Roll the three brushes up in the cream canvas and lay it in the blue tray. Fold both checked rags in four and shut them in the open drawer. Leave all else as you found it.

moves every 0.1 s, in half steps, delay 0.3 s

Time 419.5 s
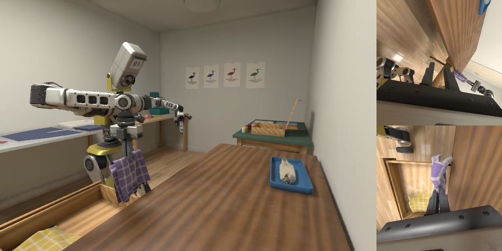C510 R440561429500600500597500475004e368501428 L489564575514566426513425436024e437518672

R492540469498518499500
R492540471500516500500
R494534475500514500500
R498520485
hold
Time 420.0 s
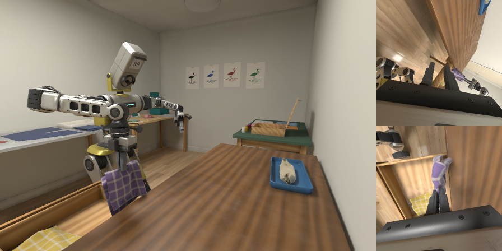C510 R437570420500600500590500457004e366505428 L489564575514566426513425435024e437518672

R500498500500502500500
hold
R500500500500500500500
R500500500
hold
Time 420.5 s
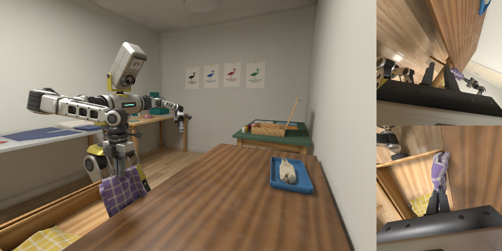C510 R436574417500600500588500452004e366506428 L489564575514566426513425436024e437518672

hold
R503498499
hold
R502500501
hold
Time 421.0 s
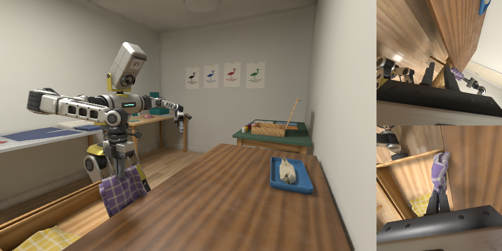C510 R436574417500600500588500452004e366506428 L489564575514566426513425435024e437518672

hold
hold
hold
hold
hold
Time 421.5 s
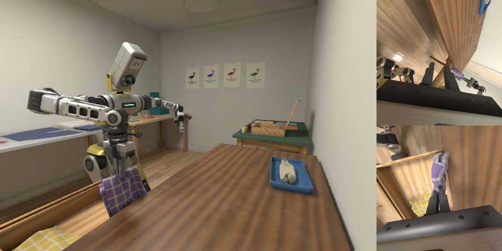C510 R437574417500600500588500452004e366506428 L489564575514566426513425435024e437518672

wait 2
R487500501
R475500503
R468502501
R471504501
R480506502
R489510502501500503500
R496520502
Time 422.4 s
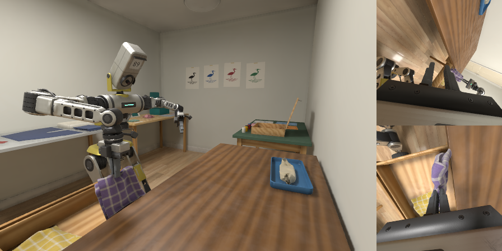C510 R431574417500600500588500452004e362507428 L489564575514566426513425436024e437518672

R500532500500500500500
R501540498
R500544500
R499542502
R496540502
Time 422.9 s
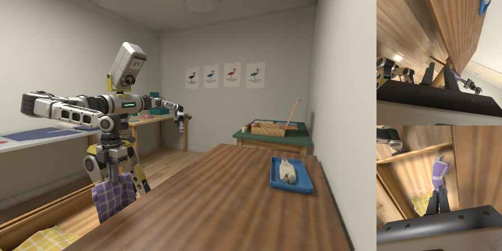C510 R429580418499600500588501453004e360509428 L489564575514566426513425435024e437518672

R488538504
R482536510
R478534512
R478532512
R478530512
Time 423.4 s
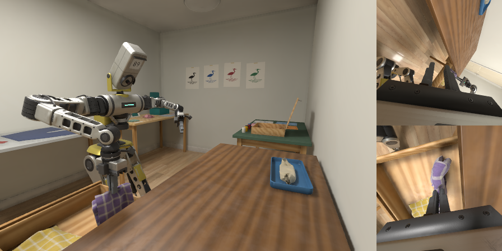C510 R428591418499600500588501453004e361512427 L489564575514566426513425435024e437518672

R476530511
R476530511
R475528513
R477526514
R478522512
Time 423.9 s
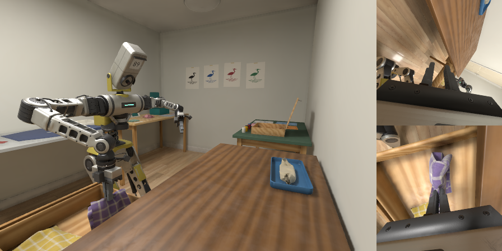C510 R422600422500600500588500453004e357515428 L489564575514566426513425435024e437518672

R476522511
R476520511
R478518512
R479516510
R482514510
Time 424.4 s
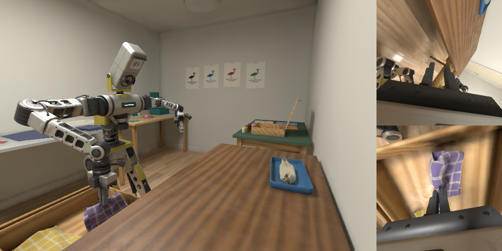C510 R415607425500600500588500453004e353517429 L489564575514566426513425435024e437518672

R485512509
R490506505
R496502502
hold
hold
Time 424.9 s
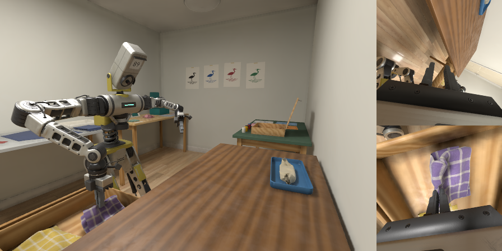C510 R410611428500600500588500453004e349518430 L489564575514566426513425435024e437518672

hold
R493506503
R487514506
R480520509
R478520512
R475522513e483510508
R474522514
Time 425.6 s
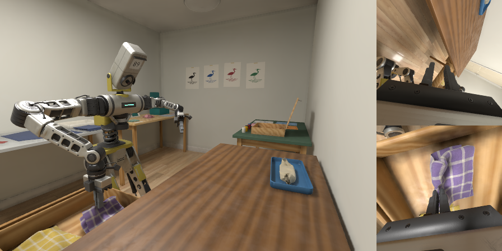C510 R408613429499600500588500453004e348518430 L489564575514566426513425435024e437518672

R471522515
R471522515
R471524515
R473520513
R473518513
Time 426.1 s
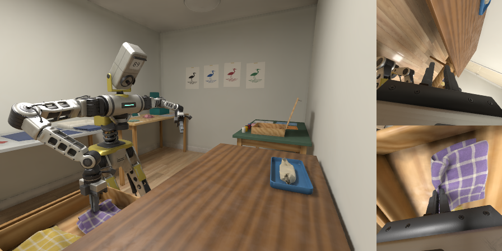C510 R402619433500600500588500453004e344520431 L489564575514566426513425436024e437519672

R474516514
R475514513
R479510510
R489508507500500500500
hold
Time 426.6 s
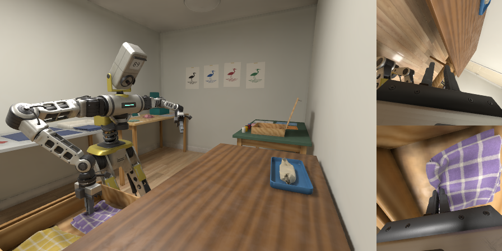C510 R394624437500600500588500453004e341520432 L489564575514566426513425436024e437519672

hold
hold
R494502501502500501528
R491500504
R490498505
R492496505
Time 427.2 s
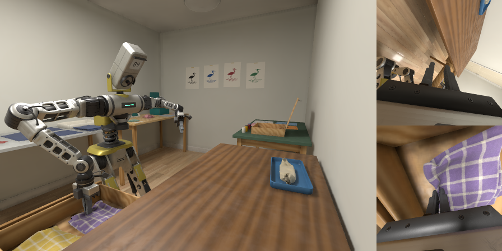C510 R391625438500600500588500453005e339520433 L489564575514566426513425436024e437519672

R493494503
R493492503
R493492503
R496494502
R497496501
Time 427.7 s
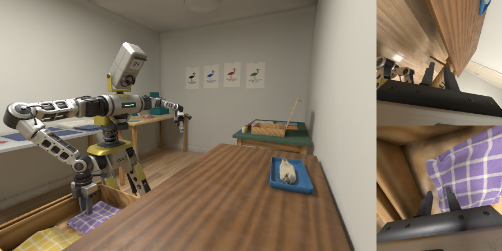C510 R389625439500600500588500453033e337520434 L489564575514566426513425435024e437519672

hold
hold
hold
R498484503
R493464507
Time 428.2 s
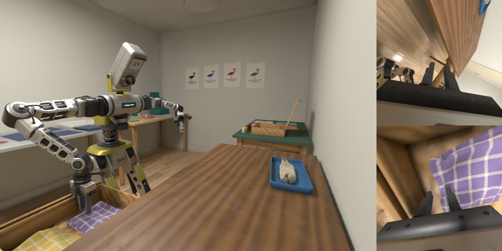C510 R388623440500600500588500453033e335519435 L489564575514566426513425436024e437519672

R492452505e465486518
R494446501e465484518
R495442497
R496438495
R497438493
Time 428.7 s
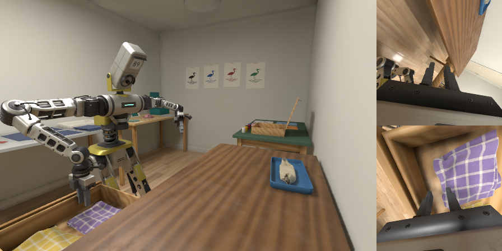C510 R387615441500600500588500453033e330518438 L489564575514566426513425436024e437518672

R495442490
R495450490
R495460492
R497478493
R499494497
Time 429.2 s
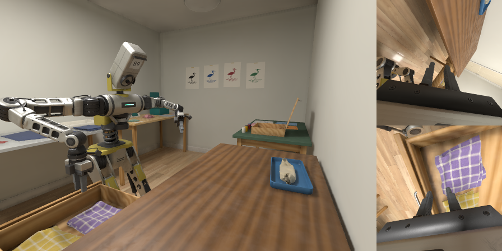C510 R385598439500600500588500453033e320515445 L489564575514566426513425435024e438518672

hold
hold
R482500503498502499493
R462500504496502495500
R449500506495500492493
R445500505495500492500e448492567
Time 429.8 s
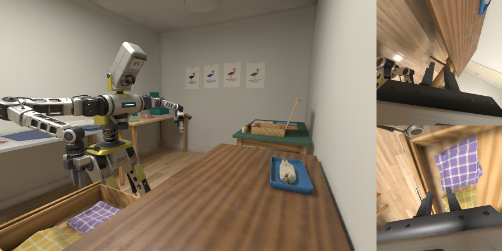C510 R385594438500600500588500453033e318514447 L489564575514566426513425435024e438518672

R444500507495500492493
R441500507496500491500
R437500505496500491496
R437502505495500490500
R438508504492500486497e476466579
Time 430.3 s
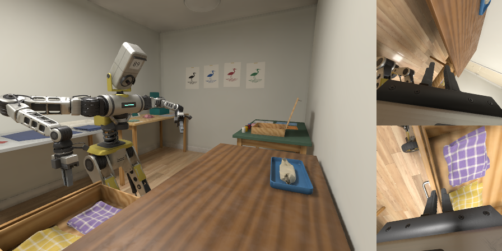C510 R372594439506600496587493452012e305511463 L489564575514566426513425435024e437519672

R438518504490500482500e487450565
R441536500488500478500e500450538
R446550499488500478500e508466505
R464556496488500478500e508488479
R483556494490500479500e504514472
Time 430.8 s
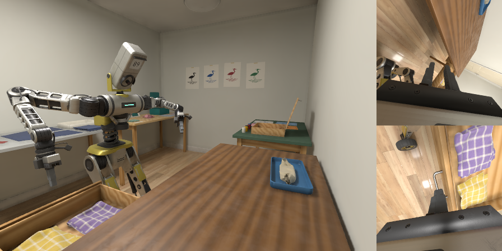C510 R354596441519598490586478453000e298501484 L489564575514566426513425436024e437518672

R492556490491500485500e496540481
R499556490491500487500e486566508
R505556492493500489500e484578521
R507554493495500490500
R509550494495498492500
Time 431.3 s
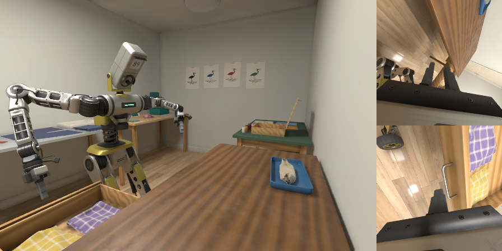C510 R346611440537591480579458456000e299502482 L489564575514566426513425436024e437518672

R510542495497498493500
R507524497498500496500
hold
hold
hold
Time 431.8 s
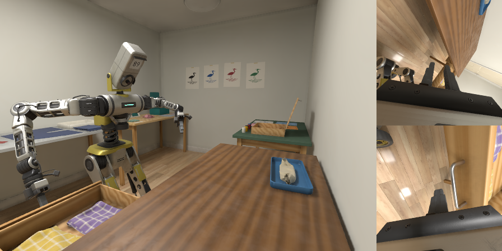C510 R348625438546586476575448459000e296523488 L489564575514566426513425435024e437518672

R500500500
hold
R504500498502500501500e500500496
R511500493502500504500e504496479
R518500490505500508500e507490462
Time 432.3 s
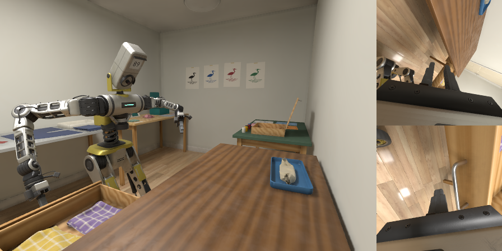C510 R348626438546585475575448459000e296524489 L489564575514566426513425436024e437518672

R519500488505500508500e510486454
R522500488505500508500e510494461
R525500490505500508500e510508473
R525500487505500510500
R535500482505500510500
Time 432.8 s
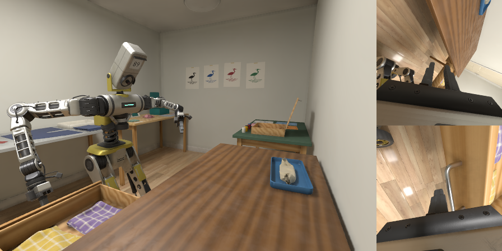C510 R352626435542588478577453458000e297522482 L489564575514566426513425435024e437518672

R546500477505500508500
R544500476505500508500
R543500477505500510500
R546500477505500510500
R547500475504500509500e523522460
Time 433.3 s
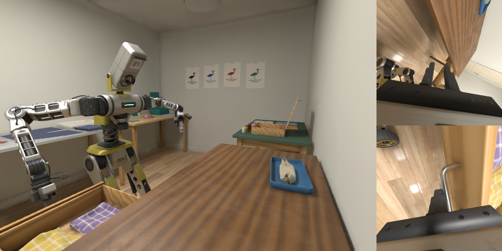C510 R358626432532593483582464455000e299525476 L489564575514566426513425436024e437518672

R547500475504500509500e528522456
R548502476e530512453
R550500473e540480433
R552502474499500494500e550460421
R555502473497500493500e551468431
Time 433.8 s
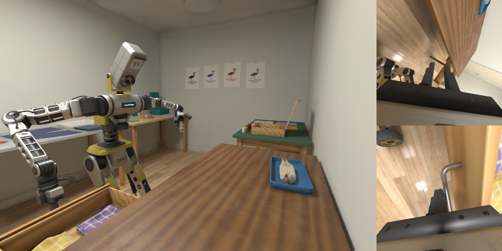C510 R366626427522597488585475454000e305530466 L489564575514566426513425436024e437519672

R552500474497500493500e545482448
R555500473497500493500e546490453
R555500473497500493500e547490456
R555500473497500493500e548488457
R554500475497500493500e549488460
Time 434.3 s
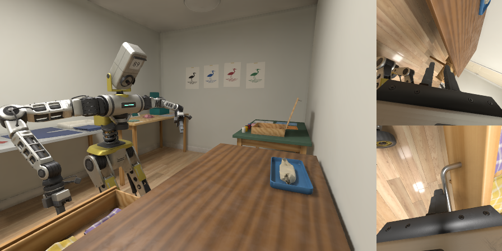C510 R377626422525596486584472454000e316523450 L489564575514566426513425436024e437519672

R555500473495500492500e549492465
R555500473495500490500e546494468
R555500473494500487500
R555500473492500486500
R555500473492500486500
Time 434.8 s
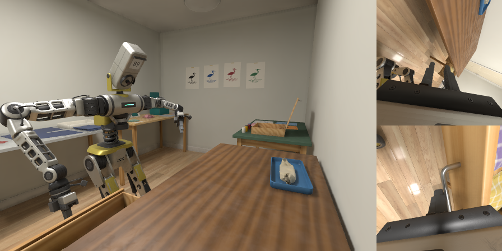C510 R388626415530594483583466455000e326520440 L489564575514566426513425436024e437518672

R554500475492500486500
R551500476492500486500
R545500481494498487500
R535500486
R528500489499500494500e517504496
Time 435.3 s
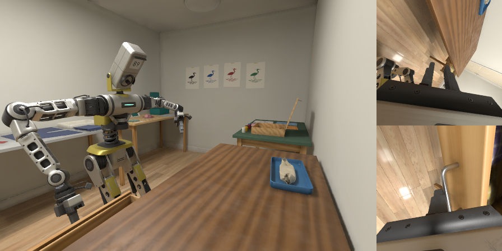C510 R399626410541588477577453458000e335520435 L489564575514566426513425436024e437518672

R527500491e512506496
R527500491498500496500
R527500491498500496500
R525500490498500496500
R527500491499500494500
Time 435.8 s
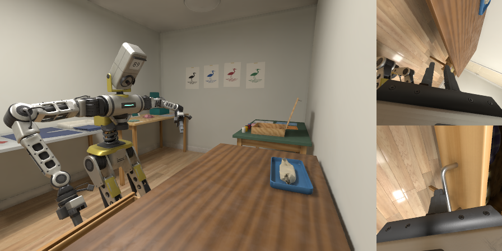C510 R403626407546585475575447459000e339521434 L489564575514566426513425436024e437519672

R527500491497500493500
R527500491497500493500e504514500 Le498502499
R527500491496498495500
R528500489496500495500
R533500490495500492500
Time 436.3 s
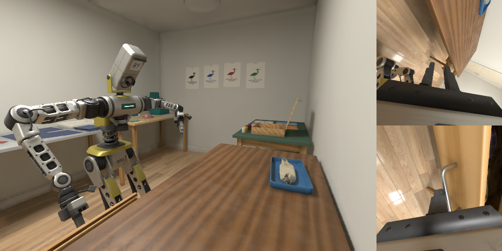C510 R406626405549583473573444460000e339523433 L489564575514566426513425436024e437521672

R536500488495498490500
R541502484495500490500
R537502486494500491500e498538515 Le506460499
R527502491
hold
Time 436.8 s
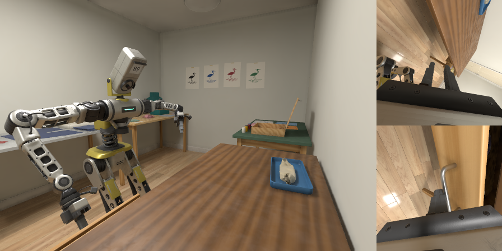C510 R411626403554579471569439462000e338527434 L489564575514566426513425435024e437524672

R515502498499500497500
hold
hold
R514502497
R517502496
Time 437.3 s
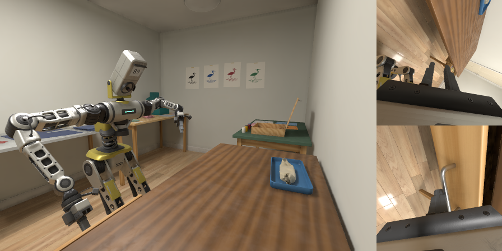C510 R414626401556577470568437463000e338530434 L489564575514566426513425436024e437519672

R519502496
R520502494
R520502494
R522502495
R523502493
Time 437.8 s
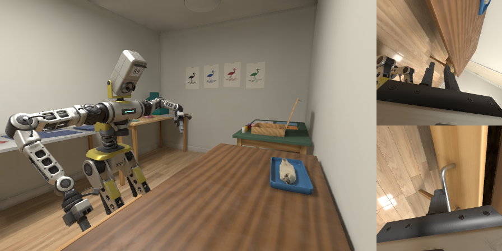C510 R414626401556577470568436463000e338530434 L489564575514566426513425436024e437519672

R523502493
R523502493
R525502494
R526502493
R526502493
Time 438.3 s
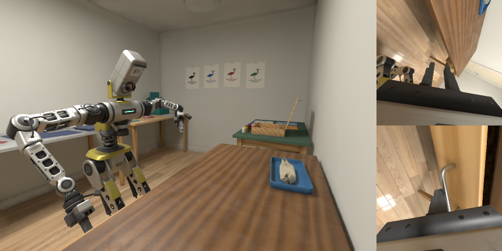C510 R417626400556577469567436463000e339531433 L489564575514566426513425436024e437519672

R525502494499500497500
R525502494
R525502494
R525502494
R525502494
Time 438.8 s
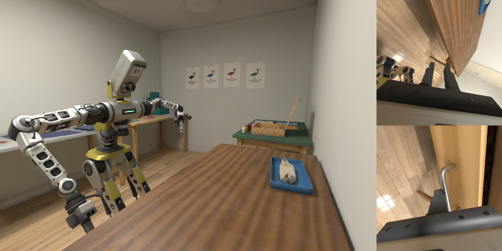C510 R419626398557576469567435463000e341532433 L489564575514566426513425436024e437519672

R525502494e509518501
R528502494e502530504
R525502494e500530504
R524502496
R524502496
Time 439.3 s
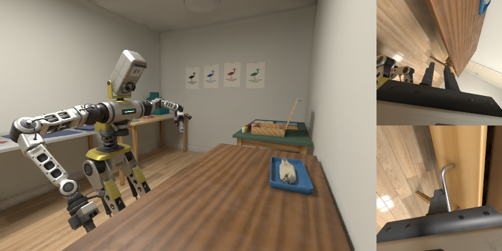C510 R422626397557576469567435463000e342534432 L489564575514566426513425436024e437519672

R527502496499500497500
R527502496
R527504496
R529504495
R533504493
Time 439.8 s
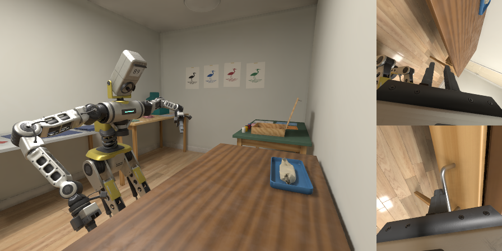C510 R425626395557576469566435464000e342538433 L489564575514566426513425436024e437519672

R501504498500500500500
hold
hold
R504504498
L502500497
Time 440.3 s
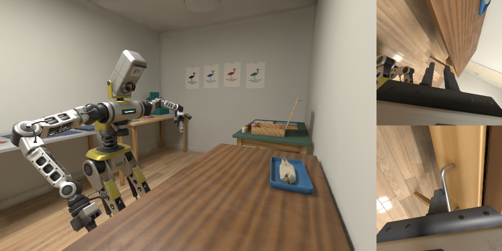C510 R425626395558575469566434464000e342538433 L489564575514566426513425436024e437519672

hold
R498502499501500503500
R483492508503500507500
R464482520505502510500
R452472527508502514500 L499500502
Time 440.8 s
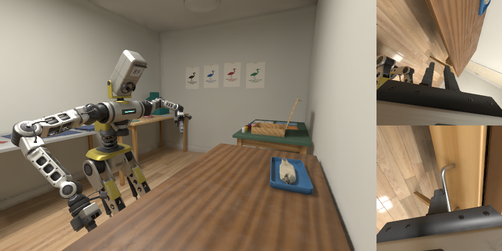C510 R425626395558576469566435464000e342538433 L489564574514566426513425436024e437519672

R448472529508500514500
R453474529506498513500
R461480525507500511500
R480488513
hold
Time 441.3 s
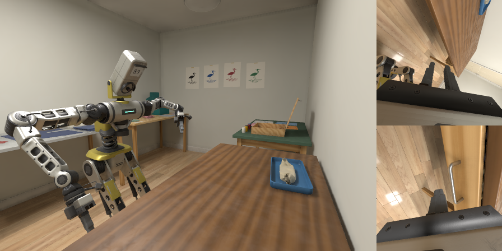C510 R414620401549583473573444460000e337528434 L489564574514566426513425436024e437519672

hold
hold
L499500502
hold
R498500499
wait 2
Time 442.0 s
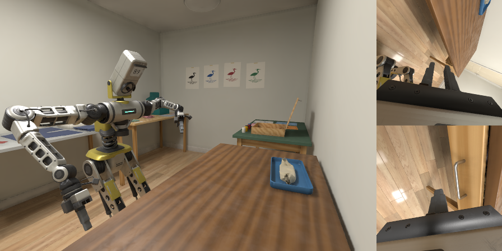C510 R410618404546585475575448459000e334523436 L489564575514566426513425436024e437519672

R498498499499498502540
R494484506501498503540
R486468515504500505540
R483456520503500507540
R479450522503500507540
R478446524505500508540
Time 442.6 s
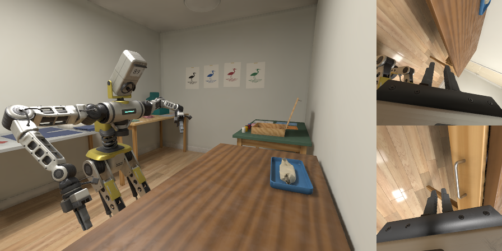C510 R409617404545586475576449459027e334522436 L489564575514566426513425436024e437519672

R477444525505498508530
R477444525505498508500e477458528
R478448524505500508500
R482456521505500508500
R485464516503500507500
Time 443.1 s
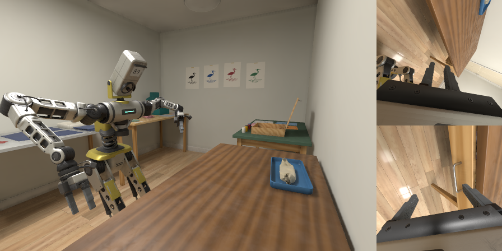C510 R404602411539590479579455458110e328509441 L489564575514566426513425436024e437519672

R490480508
hold
hold
hold
hold
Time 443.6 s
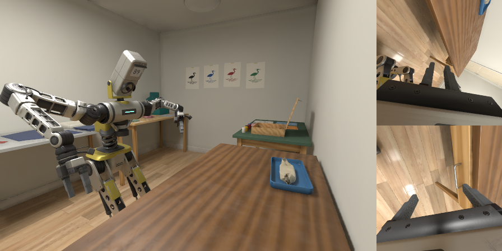C510 R399591416534592481581461457110e324501448 L489564575514566426513425436024e437519672

hold
hold
hold
hold
hold
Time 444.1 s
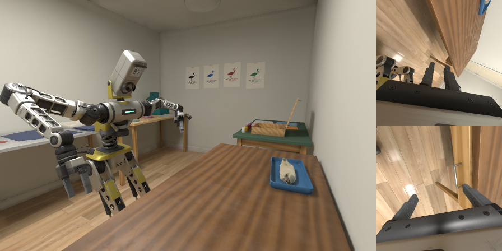C510 R399592416534592481581461457110e324501448 L489564575514566426513425436024e437519672

hold
hold
hold
hold
hold
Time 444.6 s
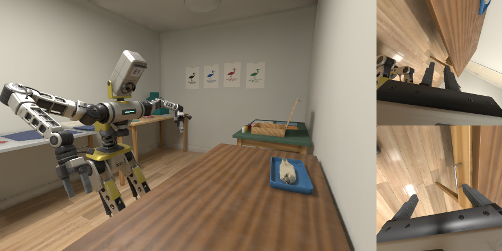C510 R399592416534592481581461457110e324501448 L489564575514566426513425436024e437519672

done
